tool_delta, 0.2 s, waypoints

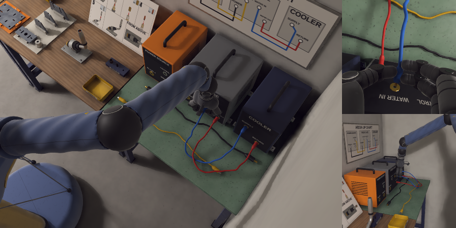R 146 1327 676, 5 99 10, -87 -1 49, 6, tips 0 -15 158, 15 13 159, -15 13 160. Base. Camera 2281, -1 90 45, 100 1 0

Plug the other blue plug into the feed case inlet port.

R496499501500500500494t500512493i500493496m500488495 B500500500
